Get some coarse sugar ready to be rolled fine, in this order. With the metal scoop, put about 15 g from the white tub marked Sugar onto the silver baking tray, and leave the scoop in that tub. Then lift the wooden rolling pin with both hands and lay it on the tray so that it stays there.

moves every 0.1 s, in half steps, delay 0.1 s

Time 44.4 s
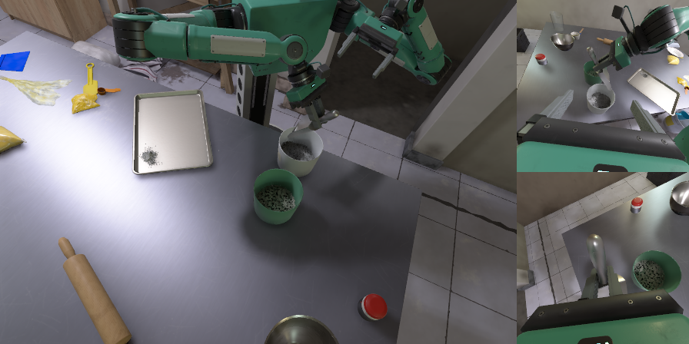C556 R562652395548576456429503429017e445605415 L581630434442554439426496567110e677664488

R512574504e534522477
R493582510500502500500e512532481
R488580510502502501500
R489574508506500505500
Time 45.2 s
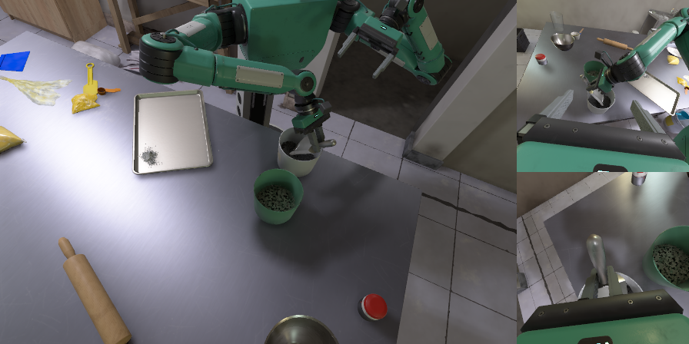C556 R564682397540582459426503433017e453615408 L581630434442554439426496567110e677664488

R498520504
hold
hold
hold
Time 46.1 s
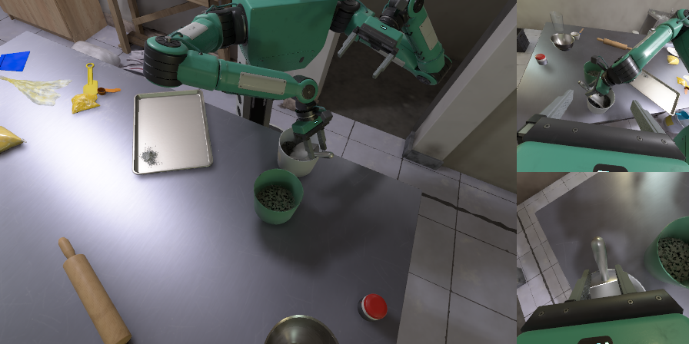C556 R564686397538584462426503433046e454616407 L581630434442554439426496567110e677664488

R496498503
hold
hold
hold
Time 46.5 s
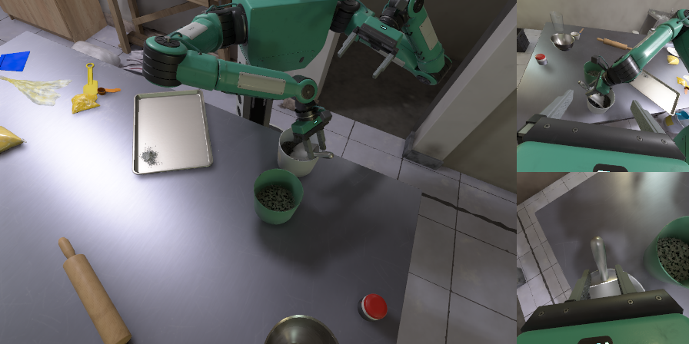C556 R563686397538584462426503433046e453616407 L581630434442554439426496567110e677664488

hold
hold
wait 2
R491482509
R480462517499500502500
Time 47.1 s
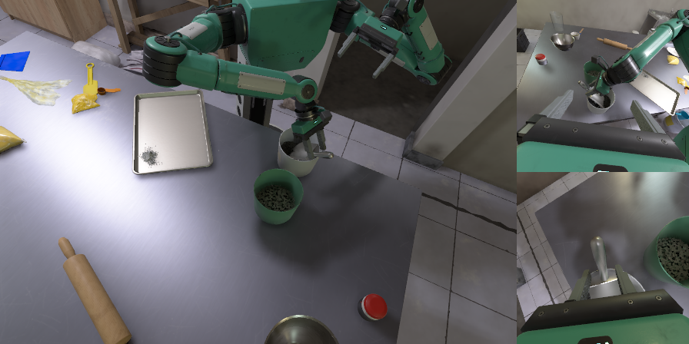C556 R563686397538584462426503433046e452615408 L581630434442554439426496567110e677664488

R460444522
R440440517501500503500e440474530
R420464493502500505500e426492532
R408492469501500507500e419516531
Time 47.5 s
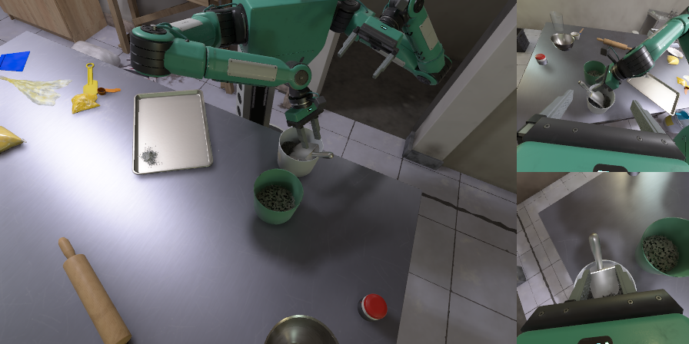C556 R553674400536585462426502433046e439611414 L581630435442554439426496567110e677663488

R403510457500502509500e419528531
R404512456500502509500e423530533
R405512456500502509500e426532534
R404512456500502509500e432532537
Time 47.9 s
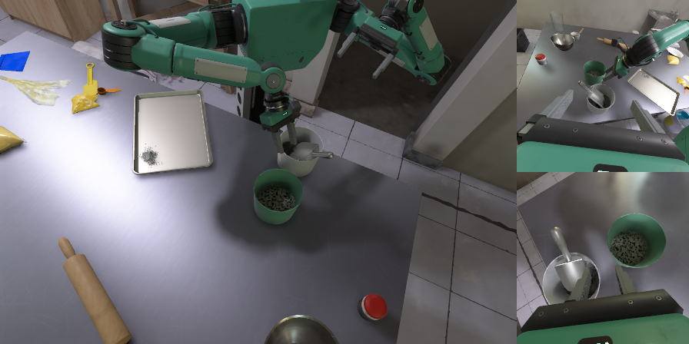C556 R532676390531587462425497434046e421618422 L581630434442554439426496567110e677664488

R405512458500502509500e438532538
R405510458500502509503e443532538
R405510456500500509500e447532538
R405510456500500509500e454528537
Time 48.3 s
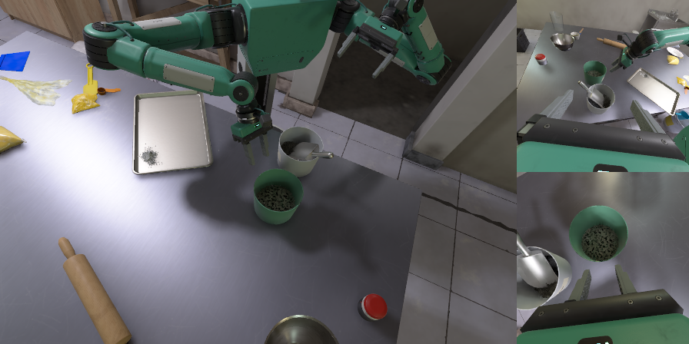C556 R511679380525589462425493434049e407625431 L581630434442554439426496567110e677664488

R407512457500502509500
R405510456500502509503
R405512458500502509500
R406510459500502509500
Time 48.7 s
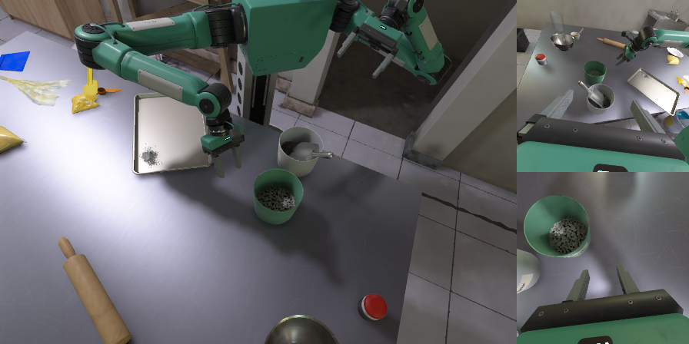C556 R490682370519591462425488435052e398632439 L581630434442554439426496567110e677664488

R407510457500502509500
R405510456500502509503e481512524
R407510457500502509500
R407508457500502509500
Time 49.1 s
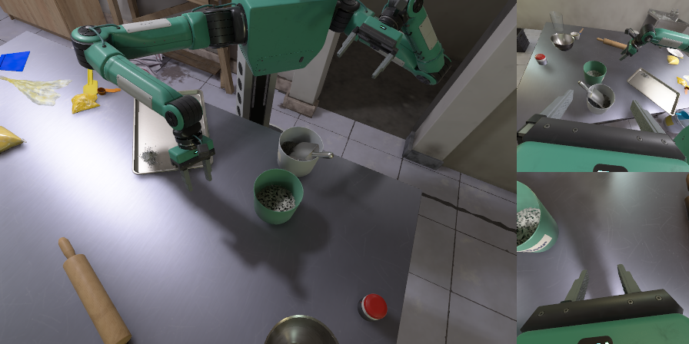C556 R469685360513592462425484435055e393636445 L581630434442554439426496567110e677664488

R406510459500500509500
R406510459500500509504
R406510459500502509500
R407510457500502509500
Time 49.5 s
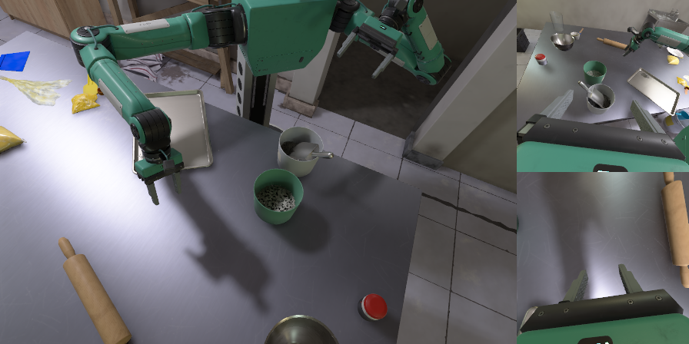C556 R448688350507593463426480435059e391640447 L581630434442554439426496567110e677664488

R405508456499502511500e504492496
R406508459499502511503
R407506457498502508500
R406510459500502509500
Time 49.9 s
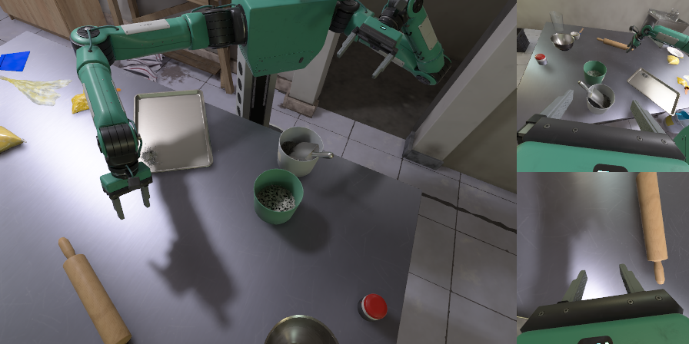C556 R427691339501593463427475436062e392639446 L581630434442554439426496567110e677664488

R405510456499502511500
R407508457499500511500
R406508459500500509500
R413506460498502508500e528488463
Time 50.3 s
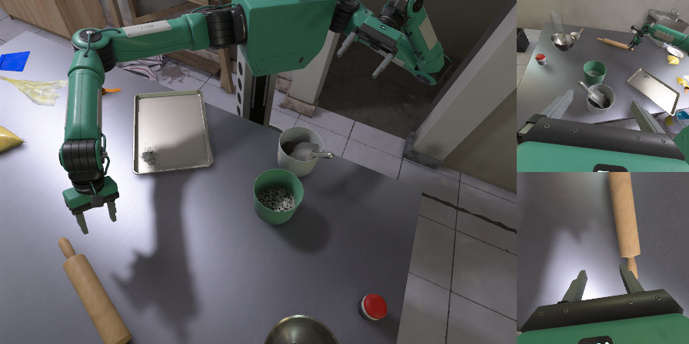C556 R405694329494593464429471436062e396638441 L581630434442554439426496567110e677664488

R430506469498502508500
R453502478
R476498490
R494496499499500502500
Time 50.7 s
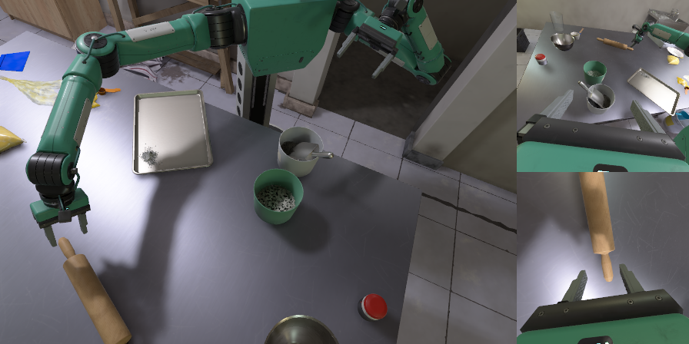C556 R391696323491593463429468437062e400637436 L581630434442554439426496567110e677664488

hold
hold
hold
hold
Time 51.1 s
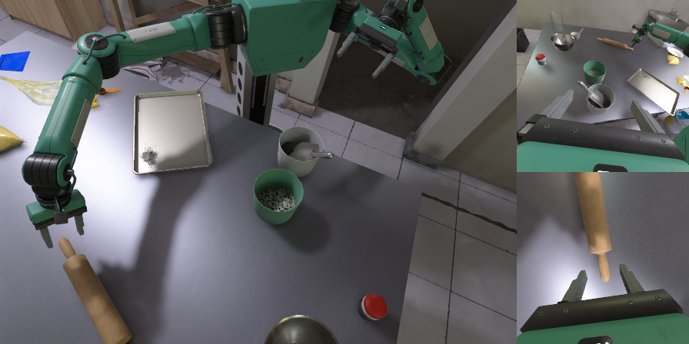C556 R391695322490592463429467437062e400637436 L581630434442554439426496567110e677664488

hold
R503496504
hold
R503496504
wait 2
R500514496500500500490
R497534487500502500484
R497552480
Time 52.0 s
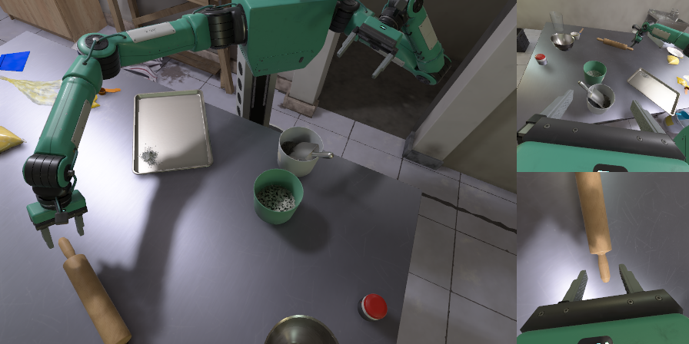C556 R391698321490592463429467437046e402638434 L581630434442554439426496567110e677664488

R496560478
R496552482
R496534489
R499514497
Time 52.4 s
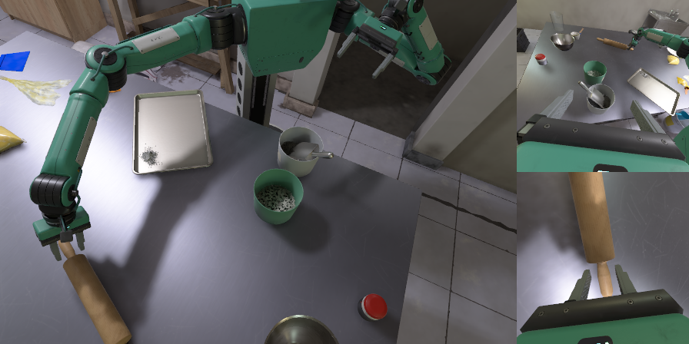C556 R390710316490593464429468438046e407643428 L581630434442554439426496567110e677664488

hold
R501496503
R501496503500500500460
R501496503500500500460
